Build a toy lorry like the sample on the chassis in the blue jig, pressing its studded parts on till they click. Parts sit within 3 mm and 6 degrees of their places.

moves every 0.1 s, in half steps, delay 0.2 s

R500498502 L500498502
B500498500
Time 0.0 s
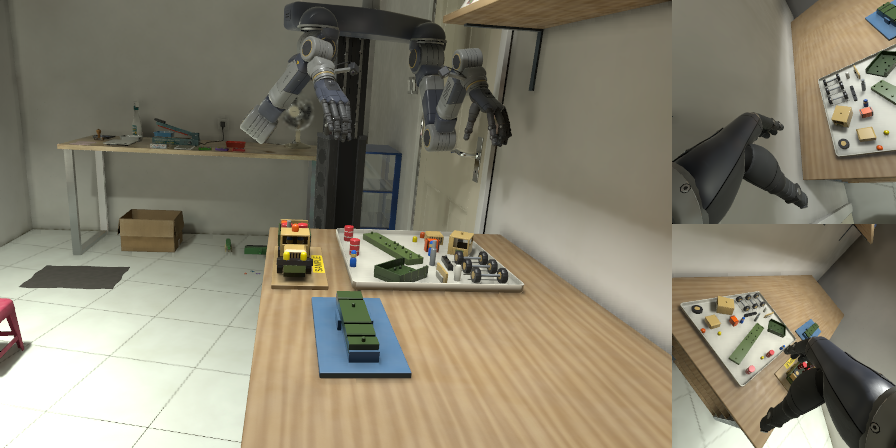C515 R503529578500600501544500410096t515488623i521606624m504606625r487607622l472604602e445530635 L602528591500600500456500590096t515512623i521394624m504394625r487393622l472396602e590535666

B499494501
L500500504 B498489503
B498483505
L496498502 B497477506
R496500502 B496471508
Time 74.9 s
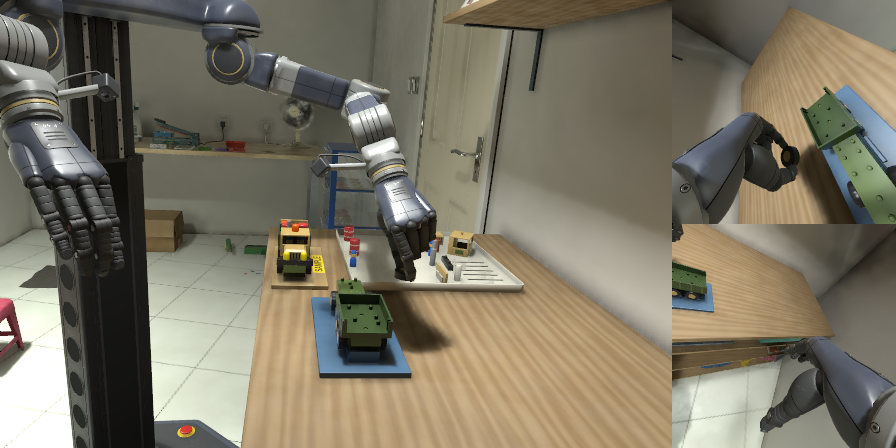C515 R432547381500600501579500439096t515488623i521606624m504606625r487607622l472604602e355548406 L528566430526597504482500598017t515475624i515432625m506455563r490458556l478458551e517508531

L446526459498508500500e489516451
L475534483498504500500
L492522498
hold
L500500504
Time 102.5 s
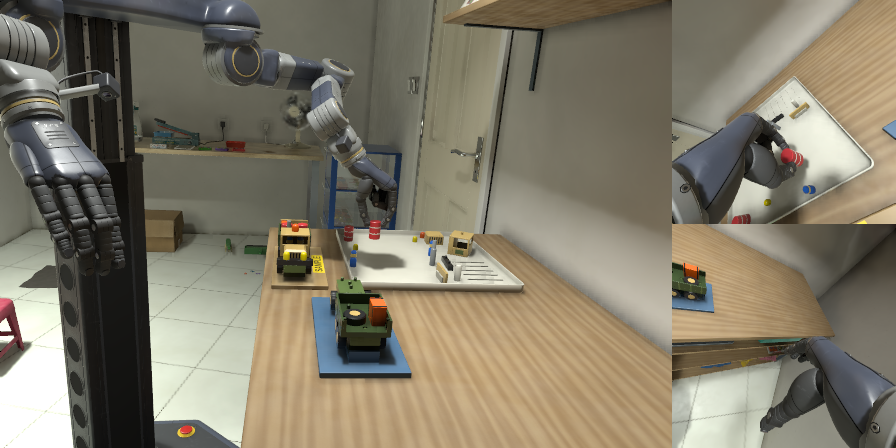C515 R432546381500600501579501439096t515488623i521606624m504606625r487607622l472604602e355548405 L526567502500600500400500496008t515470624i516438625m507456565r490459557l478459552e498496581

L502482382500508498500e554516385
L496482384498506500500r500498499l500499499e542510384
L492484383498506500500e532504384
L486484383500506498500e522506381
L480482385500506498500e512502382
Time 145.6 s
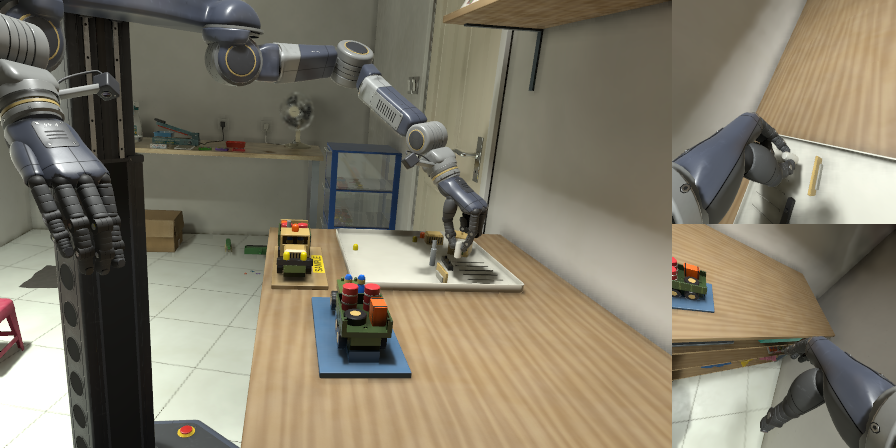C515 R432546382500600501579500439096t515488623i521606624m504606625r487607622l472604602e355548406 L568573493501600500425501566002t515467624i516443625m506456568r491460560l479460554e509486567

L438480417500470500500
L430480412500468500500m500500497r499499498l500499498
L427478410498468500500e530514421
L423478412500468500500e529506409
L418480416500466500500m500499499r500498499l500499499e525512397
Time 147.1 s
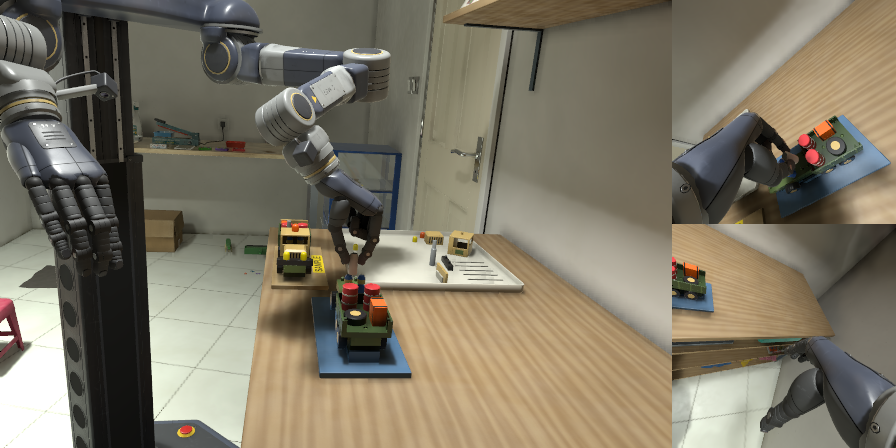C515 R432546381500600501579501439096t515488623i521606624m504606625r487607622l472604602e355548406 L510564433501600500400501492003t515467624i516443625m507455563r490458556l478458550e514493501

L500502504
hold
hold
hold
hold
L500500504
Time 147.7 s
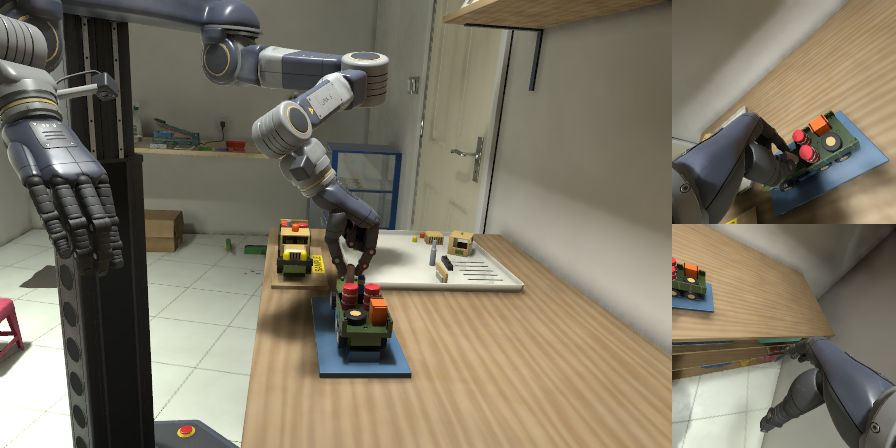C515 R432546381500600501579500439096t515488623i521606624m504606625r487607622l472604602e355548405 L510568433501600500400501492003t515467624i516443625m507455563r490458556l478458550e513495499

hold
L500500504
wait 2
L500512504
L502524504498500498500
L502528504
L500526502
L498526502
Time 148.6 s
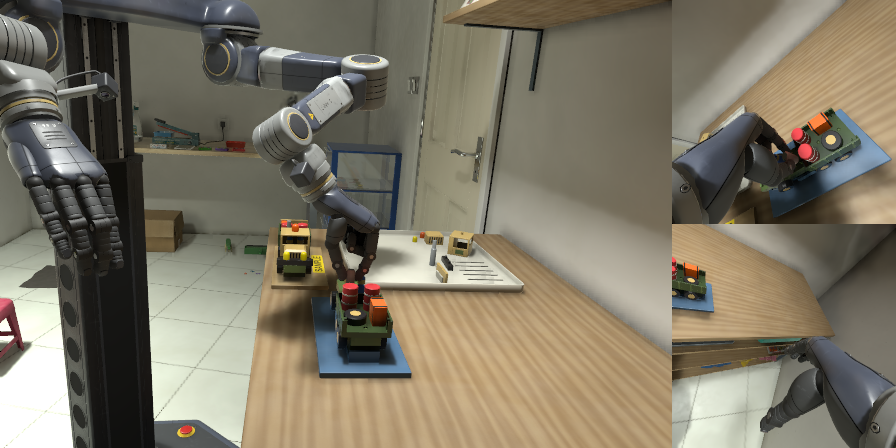C515 R432546381500600501579500439096t515488623i521606624m504606625r487607622l472604602e355548405 L510571433501600500400501492003t515467624i516443625m507455563r490458556l478458550e513497499

L500522502
L500512504
hold
hold
L500502502
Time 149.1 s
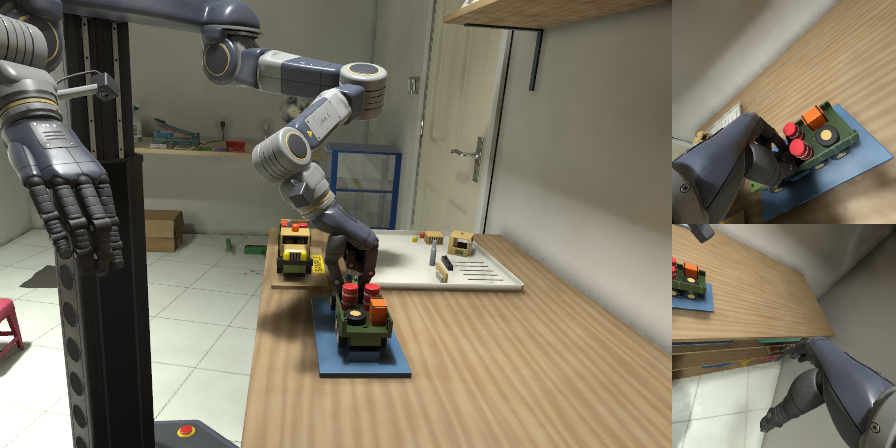C515 R432546381500600501579500439096t515488623i521606624m504606625r487607622l472604602e355548405 L510577433502600500400502492002t515467624i516443625m507455563r490458556l478458550e513501499

Lt501491497i502508497
L498500502t500497499i500503499
L500498502t500501500i500499500
Lt500502500i499498500
L500496502t500503500i499497500
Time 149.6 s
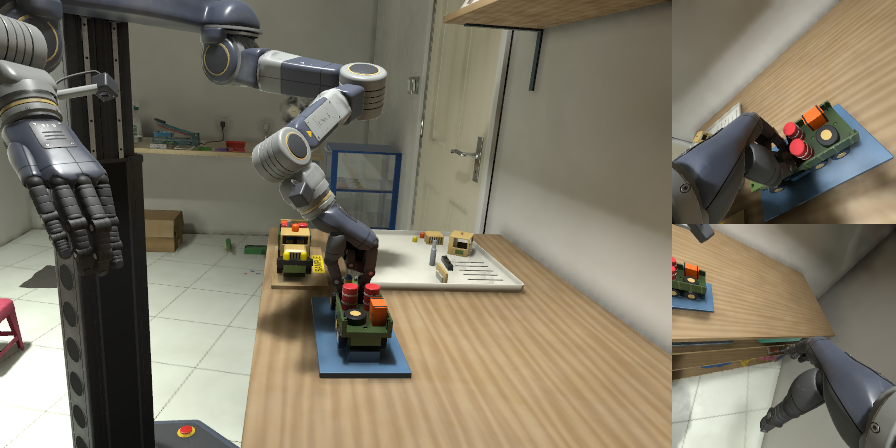C515 R432546381500600501579500439096t515488623i521606624m504606625r487607622l472604602e355548405 L510577433502600500400502492003t515467624i516443625m507455563r490458556l478458550e513501499

L498484502t500504500i499496500e500486496
L498472502t500506500i499493500m500502503r500500503l500502504
L500470502500500502500t500503500m500501504r500501503l500501503
L500476502500500504500i500496500m500501507r500502507l501502506
L500486502t500499501i500498500m500500504r500501504l500501503
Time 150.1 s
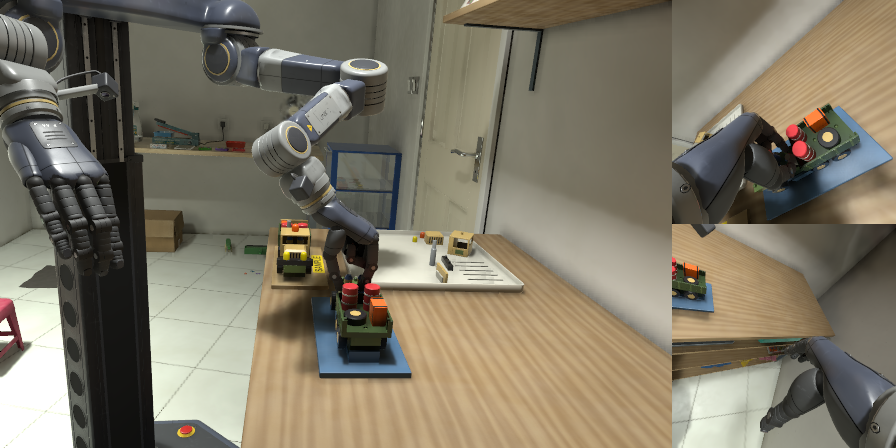C515 R432546381500600501579501439096t515488623i521606624m504606625r487607622l472604602e355548405 L510574433502600499400502492010t515472624i515438625m507455563r490458556l478459551e513498499

hold
Lm500500502r500500502l500500502
hold
Lt500495500i500504500m500500505r500501504l501500503
Lt500494500i500505500
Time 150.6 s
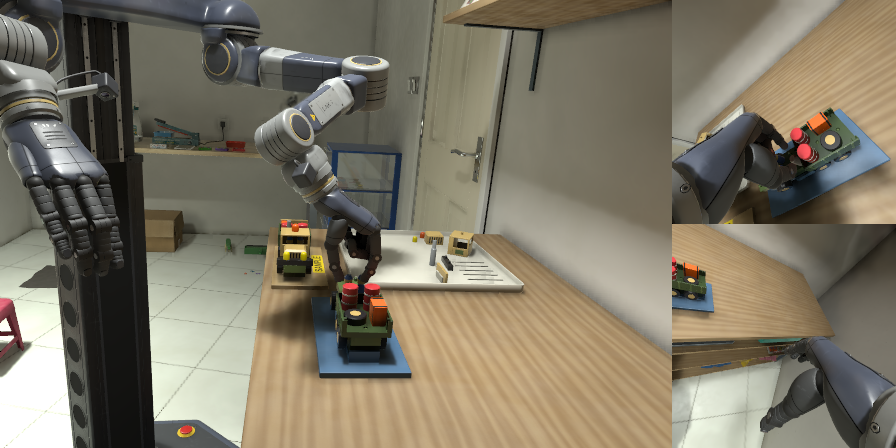C515 R432546381500600501579501439096t515488623i521606624m504606625r487607622l472604602e355548406 L510571433500600499400500492013t515473625i515433625m507456570r490459563l478461557e513497500

Lt500494500i500505500
Lt500494500i500505500
Lt500495500i501505500
Lt500494500i501505500
Lt500494500i501506500
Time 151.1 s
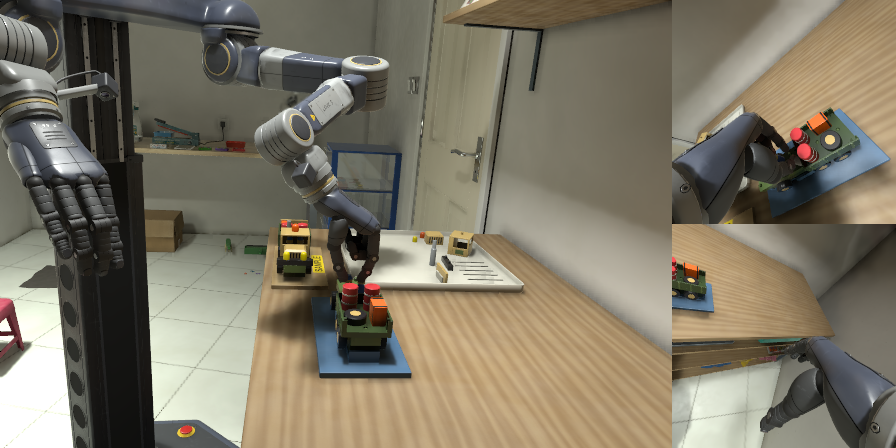C515 R432546381500600501579500439096t515488623i521606624m504606625r487607622l472604602e355548406 L510571433500600499400500492002t515465625i515439626m507456574r490460566l479461559e513497500

Lt500494500i500505500
Li500506500
L498502502502500500500t500496499i500503499
L498508502t501491497i502508497m500500498r500499498l500500499
L498516502i501507497m500500497r500500497l500500497
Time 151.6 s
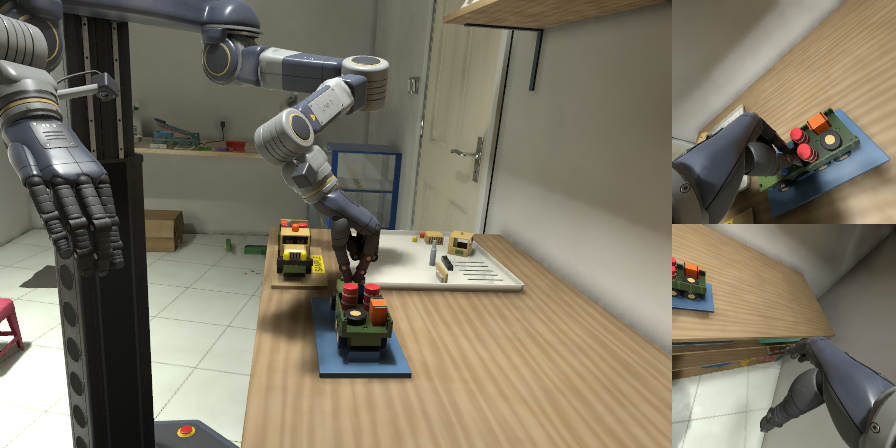C515 R432546381500600501579500439096t515488623i521606624m504606625r487607622l472604602e355548406 L510571433500600500400500492000t515459625i516446626m507456574r490460566l479461559e513497500

L500520502t500494498i501505498m500500497
L500522504t501493498i501507498m500500497r500500497
L500528504t501488496i502512496m500500497r500500497l501499498
L500532504t502486495i503515494m500500497r500500497l501499498
L502534504m500500497r500500497l501499498
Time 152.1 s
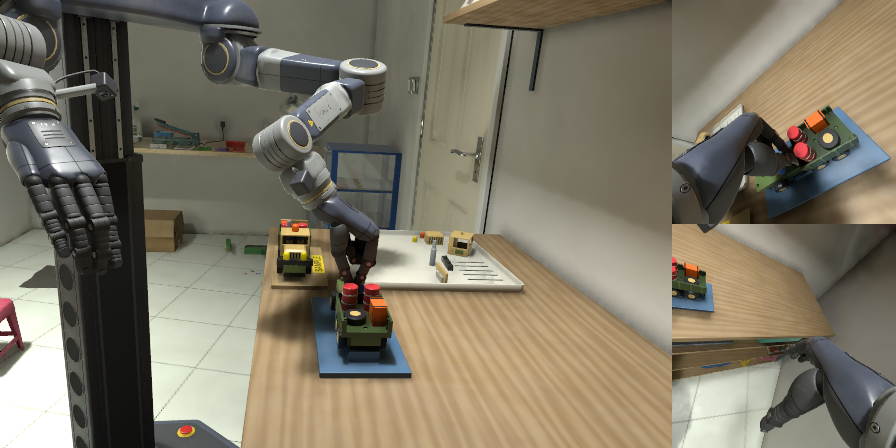C515 R431546381500600501579500439096t515488623i521606624m504606625r487607622l472604602e355548406 L510573433501600500400501492000t514456624i516446626m507456570r490460562l479461557e513499499

Lm500500497r500500497l500500498
L502532504t501493498i500508497m500500497r500499498l500500498
L502522504e498500496
L502510504m500500501r499498500l500500501
L502496504t502492497i501510497l500500501
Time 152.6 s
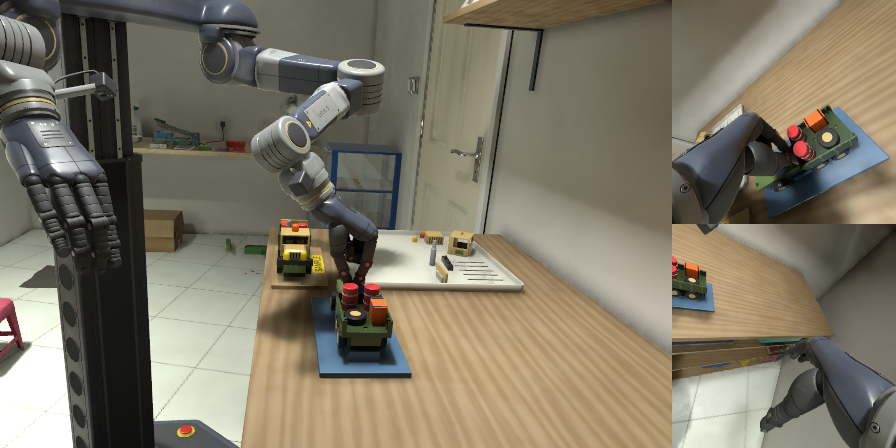C515 R431546382500600501579500439096t515488623i521606624m504606625r487607622l472604602e355548406 L510573433501600500400501492000t514456624i517446626m507456566r491460559l479460553e513500499

L502486506t502490497i502511497m500500501
L500484506t502489496i502512496m500499499l500500499
Lt502488495i502513495m500499498r500500499
Lt502487495i502514495r500499498l500499498
Lt502486494i502514494m500500498
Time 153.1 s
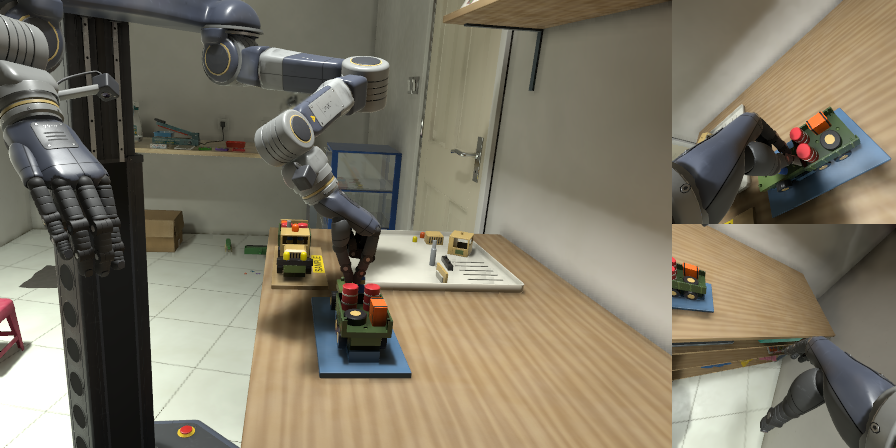C515 R432546381500600501579501439096t515488623i521606624m504606625r487607622l472604602e355548405 L510571433500600500400500492000t514457625i516447626m507456566r490458559l478459553e513497499

L500496502t502486495
L502478502t502492497i502509496m500501501r500501501l501501501
L508458508t501502499i500499499m500500503r500502504l501502503
L530458530t501509500i499493500m499501508r500502507l501502506e516474537
L557470551t501510500i499492500m500500505r500501506e523470561
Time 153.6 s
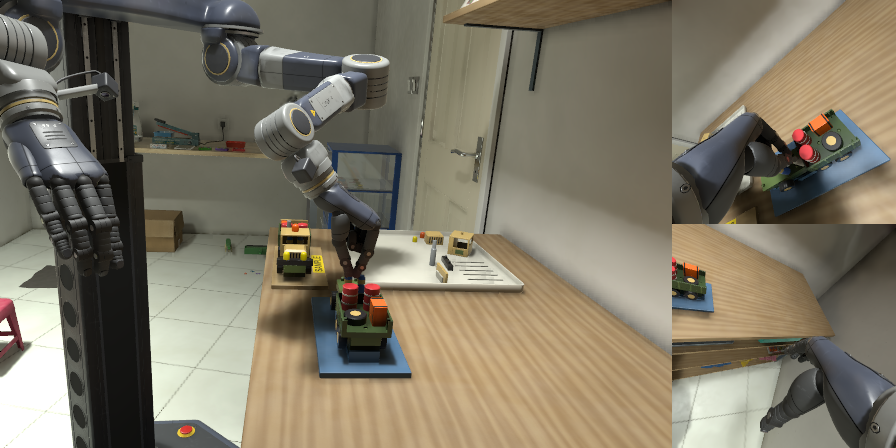C515 R432546381500600501579501439096t515488623i521606624m504606625r487607622l472604602e355548406 L510568433500600500400500492000t514457624i516447625m507456565r490458558l478459552e514496500

L577494568m500500503r500500504e524482581
L582514576m500500502r500500502l500500502e519496589
L582522580t500501500r500500502l500500502e513500591
L578524582m500500502e507500589
L576522584m500500502e501498588
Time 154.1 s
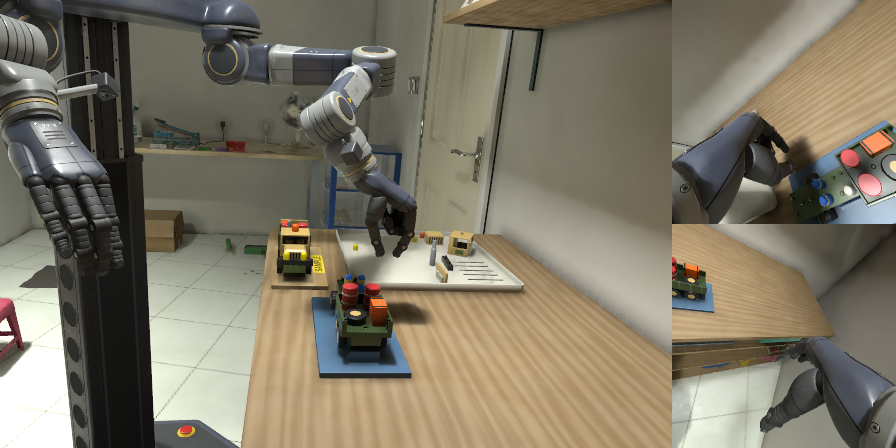C515 R432546381500600501579500439096t515488623i521606624m504606625r487607622l472604602e355548405 L528565449500600500400500492004t515467624i516439625m506456572r490459565l479461559e519491517

L572522588e496500584
L567522592e492498582
L565522594e484500577
L561522595e482498575
L557524595e478500571
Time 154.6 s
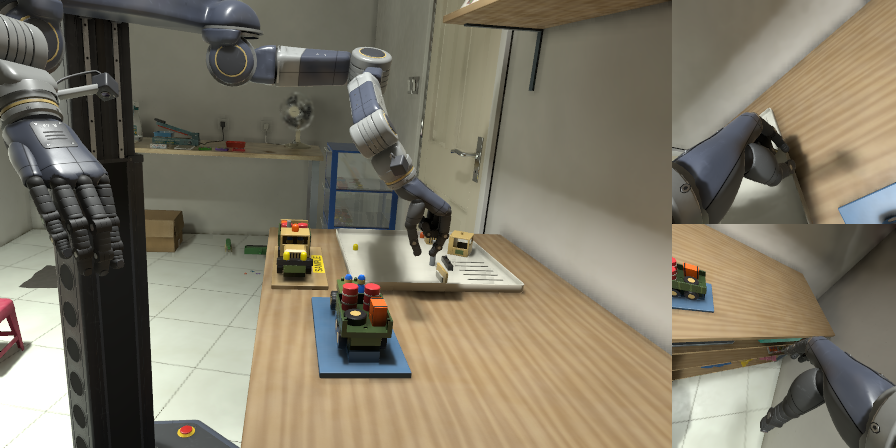C515 R432546381500600501579500439096t515488623i521606624m504606625r487607622l472604602e355548405 L548571473499600500400499492004t515467624i516439625m506456574r490459566l479461560e518490542

L549528589e479508559
L540532576e482510545
L525536549
L511534521
L502520506500498498500
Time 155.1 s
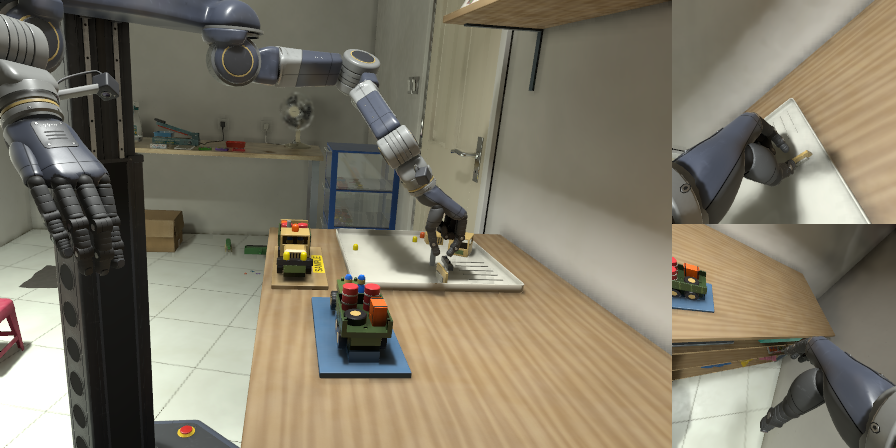C515 R432546381500600501579500439096t515488623i521606624m504606625r487607622l472604602e355548405 L562579496499600500400500492004t515467624i516439625m506456574r490459566l479461560e513491560

L498506500
hold
hold
hold
hold
L498498500
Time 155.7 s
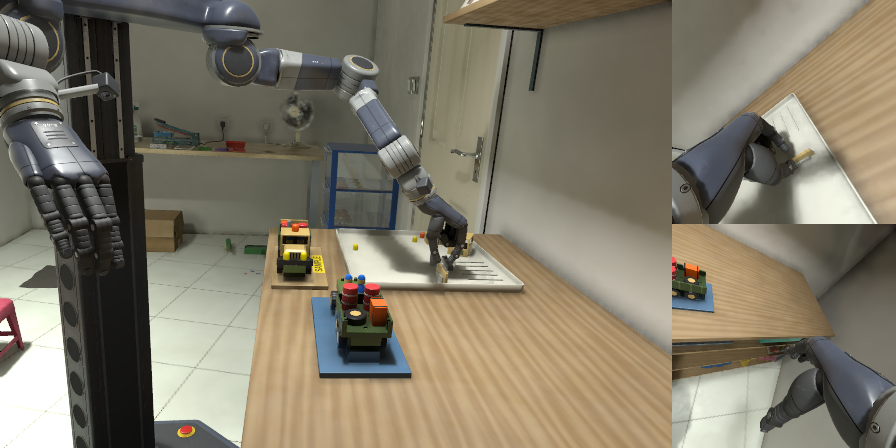C515 R432546381500600501579500439096t515488623i521606624m504606625r487607622l472604602e355548405 L563583497500600500400500491004t515467624i516439625m506456574r490459566l479461560e512495561

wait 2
L496510498
L496522498498502500500
L496524500
L498520502
L498512502
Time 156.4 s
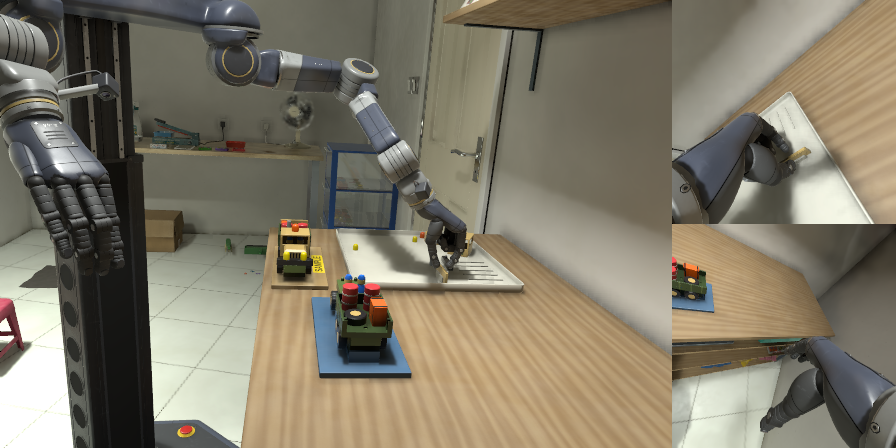C515 R432546381500600501579500439096t515488623i521606624m504606625r487607622l472604602e355548405 L562587497500600499400500492004t515467624i516439625m506456574r490459566l479461560e512496560

hold
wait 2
Lt500496500i500503500
hold
Lt500496500i500504500
Lt500496500i501504500
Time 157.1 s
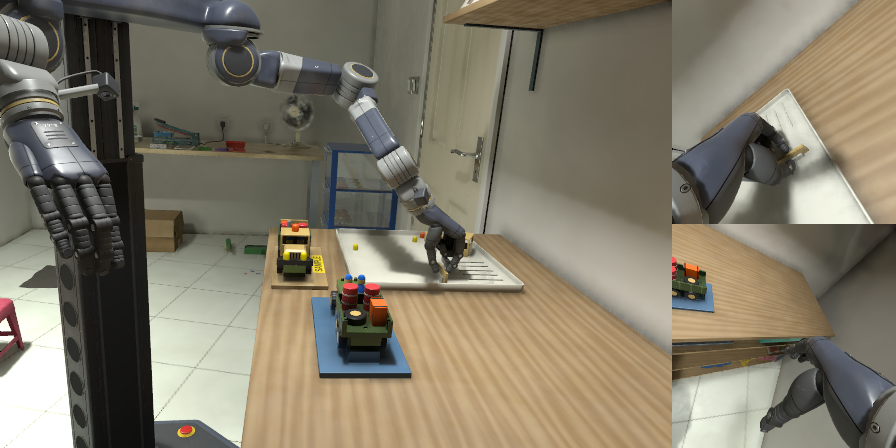C515 R432546381500600501579500439096t515488623i521606624m504606625r487607622l472604602e355548405 L562589497500600499400500492004t515467624i516439625m506456574r490459566l479461560e512499560

Lt500496500
Lt500496500i501505500
Lt500499499i500502499
Lt500496498i500506498m500500499r500500499l500500499
Lt500491496i501509496m500500497r500500497l501500497
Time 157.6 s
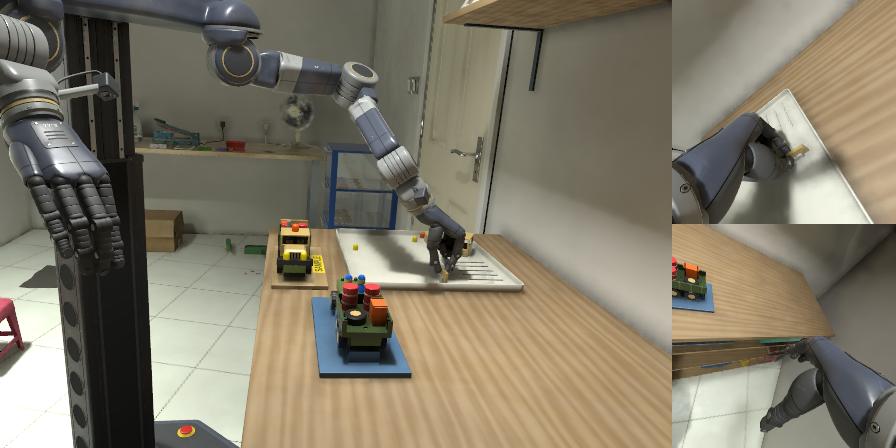C515 R432546381500600501579500439096t515488623i521606624m504606625r487607622l472604602e355548405 L562589497500600499400500492000t515462625i516444626m506456574r490459566l479461560e512499560

Lt501490497
L498484500m500500497r500500497e504484494
L498458500m500500497r500500497l501500497
L493436482500510500500m500500497
L485424451500524500500t501492497m500500497r500500497
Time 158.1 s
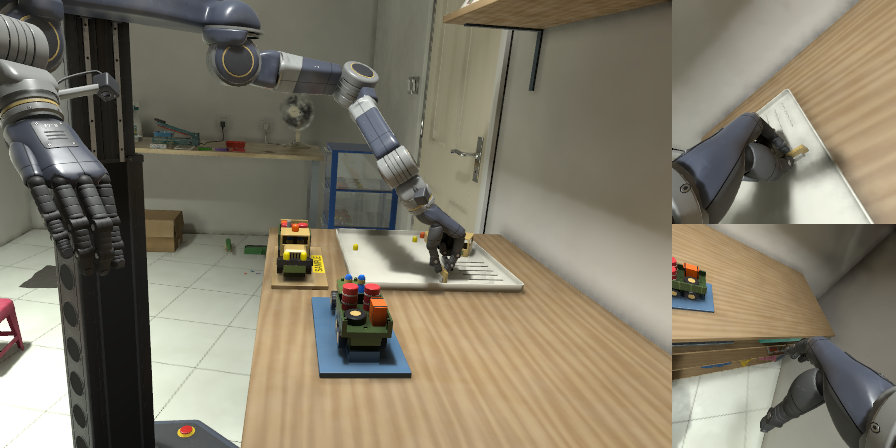C515 R432546381500600501579501439096t515488623i521606624m504606625r487607622l472604602e355548405 L562588497500600499400500492000t515461624i516445625m506456571r490460563l479461557e512497560

L474432419502540500500m500500497r500500497l500500498e514452469
L465454394502550500500e518466453
L460468382500556500500m500500497r500499497l500499498e519482445
L454474381498558500500e517488443
L450472385498558500500e515488441
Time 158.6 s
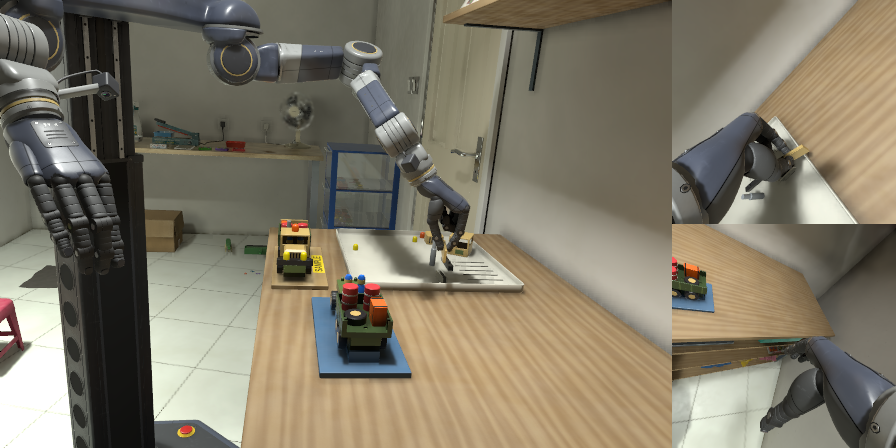C515 R432546381500600501579500439096t515488623i521606624m504606625r487607622l472604602e355548406 L558571481500600500402500519000t515461624i516445625m507456567r490460559l479461553e514486555

L446474387500556500500m500499498r499499499l500499499e513488439
L442474389500556500500e512488433
Re500500496 L438472391498556500500e507492434
L433474394498554500500m500500499r500499499l500499499e504494432
L427476398500554500500
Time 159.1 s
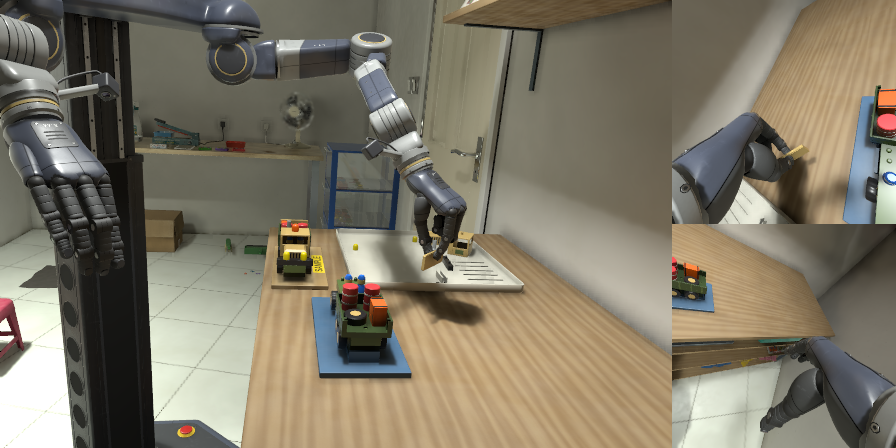C515 R432546381500600501579501439096t515488623i521606624m504606625r487607622l472604602e355548406 L544565448500600501426500567000t515461624i516445625m507455563r490458557l479459552e519482539

L425472400500556500500
L421474404500556500500e496518428
L426492414498550500500e494530432
L436526429498542500500e491548435
L456548454498528500500
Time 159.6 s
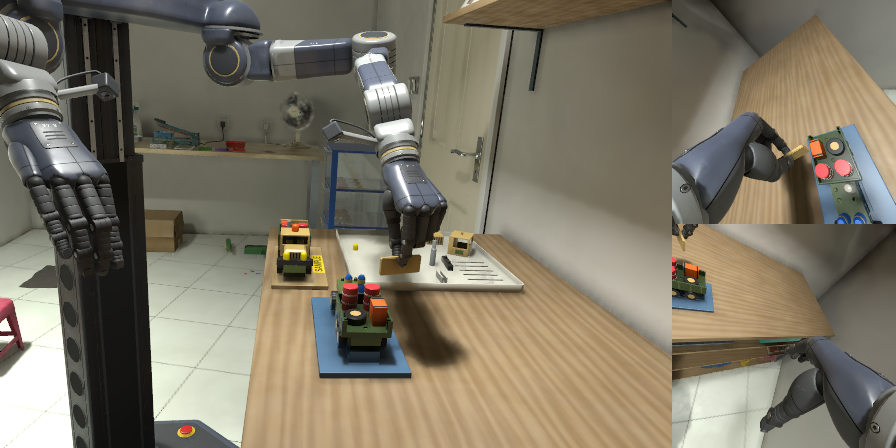C515 R432546381500600501579500439096t515488623i521606624m504606625r487607622l472604602e355548405 L525558419500600501470499595000t515461624i516445625m507455563r490458556l478458551e519483520

L481552481500512500500
L496538498
L500516504498500500500
hold
hold
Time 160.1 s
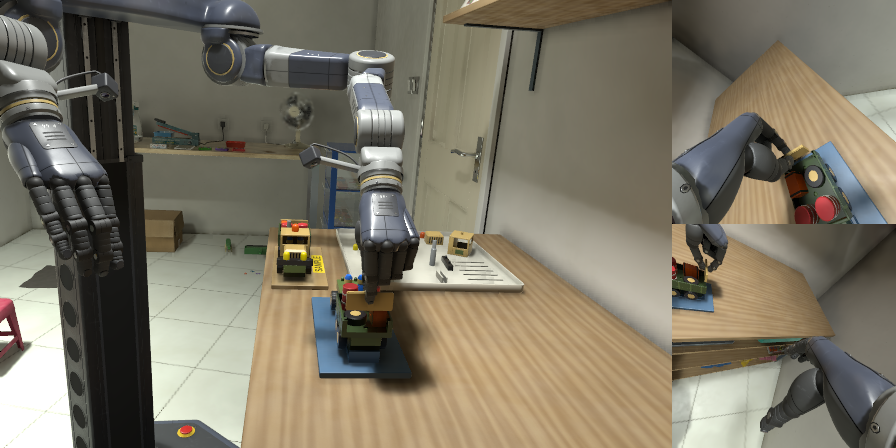C515 R432546381500600501579501439096t515488623i521606624m504606625r487607622l472604602e355548406 L515568408500600501491499600000t515461624i516445625m507455563r490458556l478458551e517494509

hold
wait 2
L500500504
hold
L500498504
L500498504
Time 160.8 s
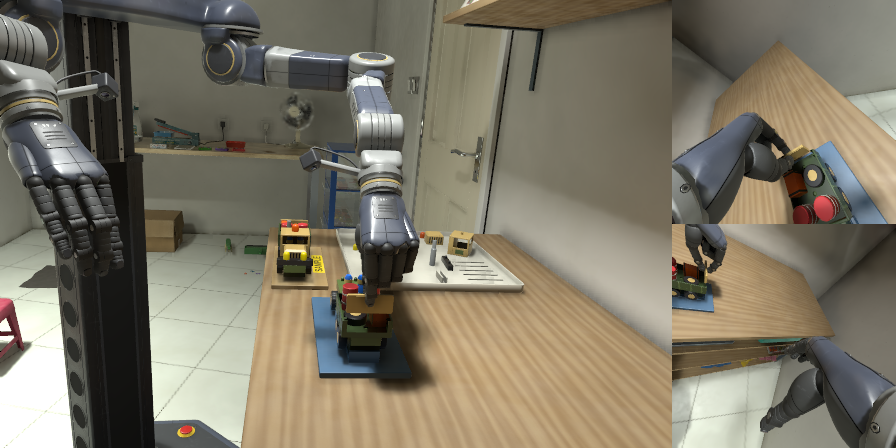C515 R432546381500600501579501439096t515488623i521606624m504606625r487607622l472604602e355548406 L515568408500600500491500600000t515461624i516445625m507455563r490458556l478458551e517495509

hold
L500500502498500498500
L500502506488498497500
L498506508480496497500
L496516508482498497500
L496520506490500497500e500514504
L498514504e500502500
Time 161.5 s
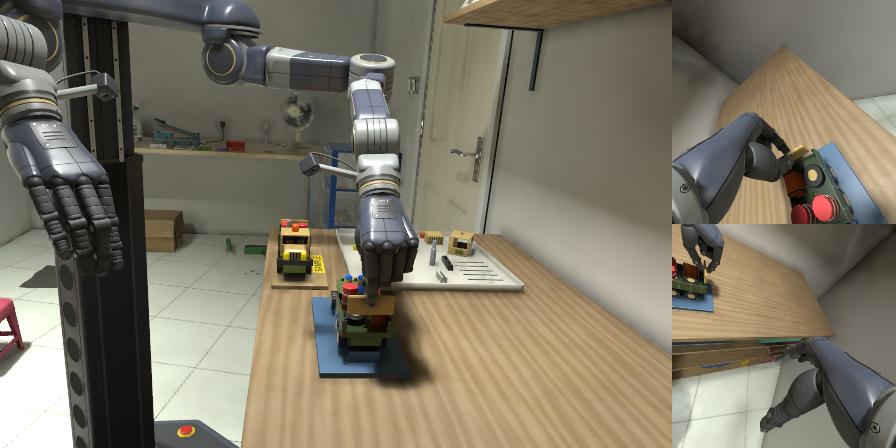C515 R432546381500600501579501439096t515488623i521606624m504606625r487607622l472604602e355548406 L515569409502600492490508599000t515461624i516445625m507455563r490458556l478458551e518496513

hold
hold
L500498502
L500502502
L500508502
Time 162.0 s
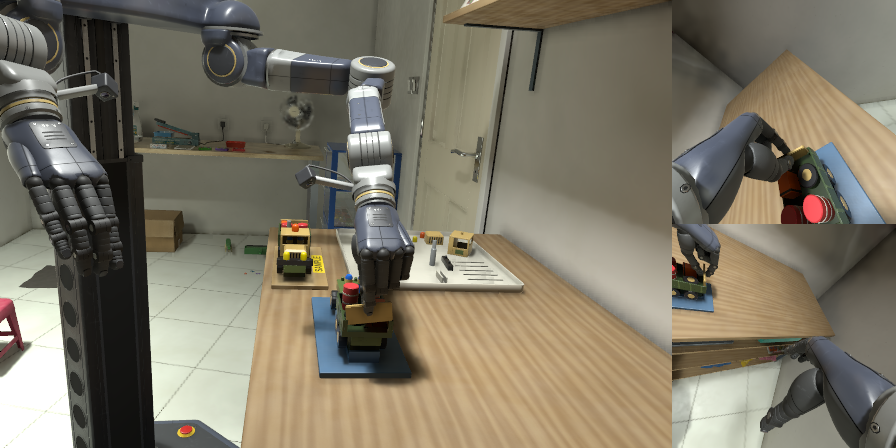C515 R432546381500600501579500439096t515488623i521606624m504606625r487607622l472604602e355548405 L515572409503599488490512599000t515461624i516445625m507455563r490458556l478458551e518497514

L498512502
L498514502
L500516504
L500514504
hold
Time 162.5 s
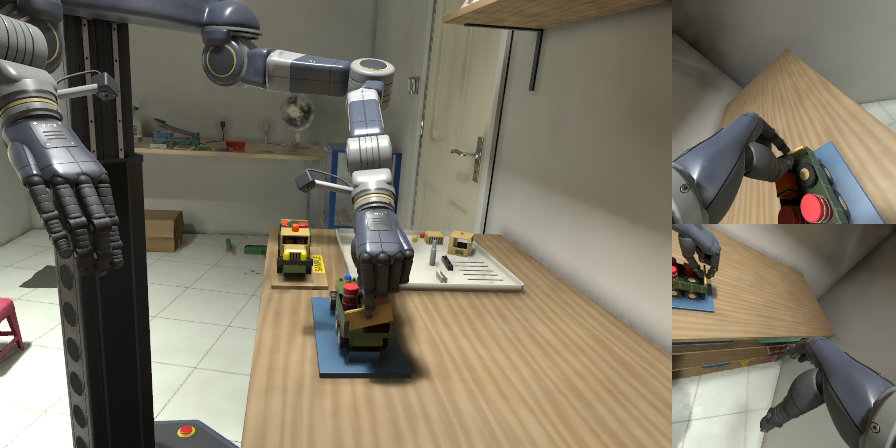C515 R432546381500600501579500439096t515488623i521606624m504606625r487607622l472604602e355548405 L515574409503599487490513599000t515460623i516445625m507455563r490458556l478458551e518498514

L500510504
hold
L500506504
L500494504
L500480504
L500470502
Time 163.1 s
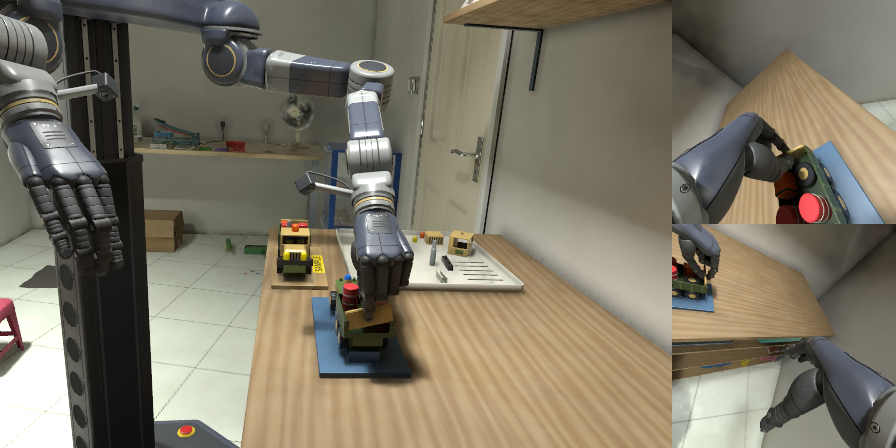C515 R432546381500600501579500439096t515488623i521606624m504606625r487607622l472604602e355548405 L515574409503599487490513599000t515460623i516445625m507455563r490458556l478458551e518499514

L498466502
L498478504
hold
hold
hold
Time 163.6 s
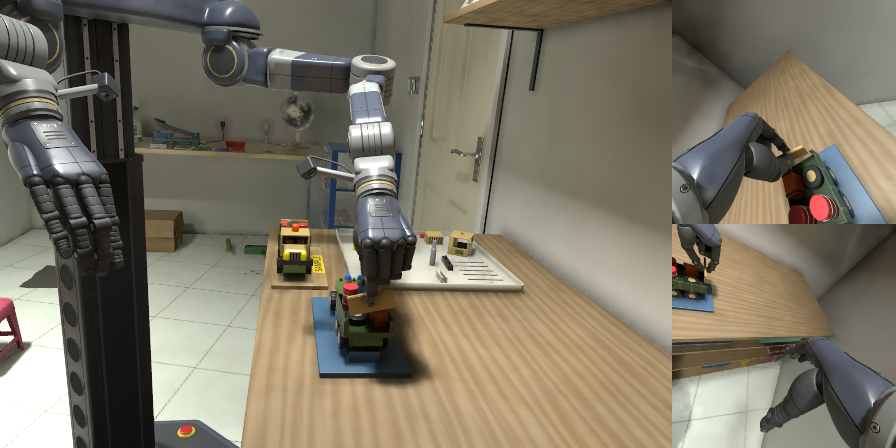C515 R432546381500600501579500439096t515488623i521606624m504606625r487607622l472604602e355548405 L515568409503599488490512599000t515460623i516445625m507455563r490458556l478458551e518496515

hold
hold
L496498502
hold
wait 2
L500500502499498510500
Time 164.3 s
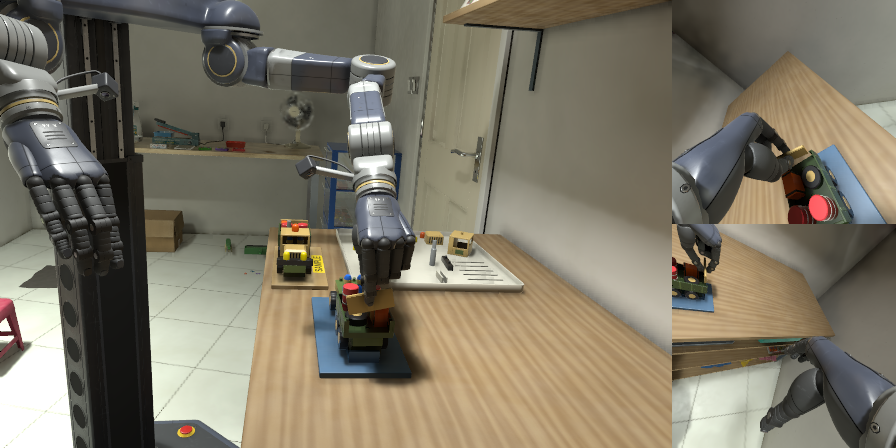C515 R432546381500600501579500439096t515488623i521606624m504606625r487607622l472604602e355548405 L515568409503599488490512599000t515460623i516445625m507455563r490458556l478458551e518496515

L502502502501496520500e498520502
L506504504501494524500
L504508504501494524500
L502514504
L502518502500498506500
